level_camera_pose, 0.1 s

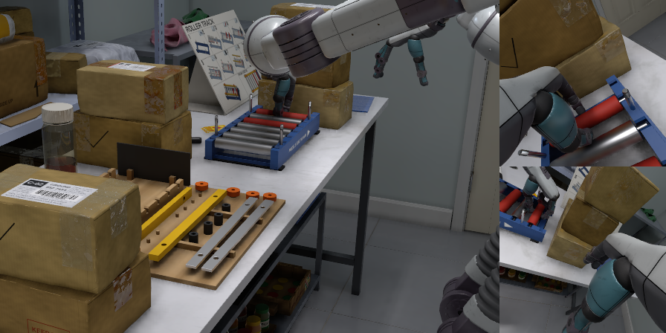R 447 451 2032, 0 100 0, -80 0 60, 119, tips 21 -14 152, 30 130 154, 6 130 155. L 109 564 2001, -1 100 -1, -35 -1 -94, 15, tips 22 -34 152, 23 -83 154, 9 -56 78. Base. Camera 617, 1 34 94, 100 -3 0
R612613758500600500420500560119t500500500i500500500m500500500 L527641750499600499465499406015t500500500i500500500m500500500 B500500500

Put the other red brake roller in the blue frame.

L527641750500600500465500406024t501508501
